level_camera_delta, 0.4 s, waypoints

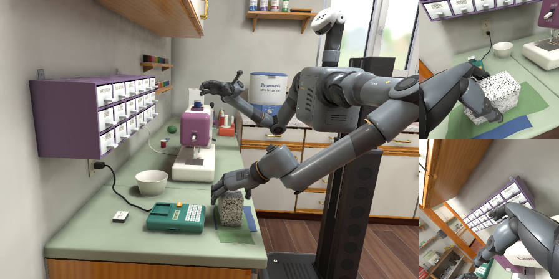R 32 92 1225, -3 14 -99, -99 -17 1, 96, tips 17 -13 122, 29 106 124, 6 107 125, -18 107 121. L 87 394 809, -5 88 47, 100 5 0, 90, tips 17 5 123, 29 -103 125, 6 -100 124, -18 -107 121. Camera 477, 1 25 97, 100 -4 0

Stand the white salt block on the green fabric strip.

R500500500 L507437485500500500494t500500500i500503500m500502500r500510500
